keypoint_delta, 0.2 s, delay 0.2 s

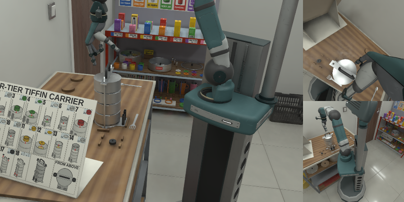R -157 414 1204, 58 81 -12, -79 59 17, 71, tips 15 -12 123, 15 106 124, 6 43 75. Base. Camera 1620, 3 45 90, 100 -6 0

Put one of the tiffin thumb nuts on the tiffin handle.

R502520453471531530502492508t500519502i500483502m500500500
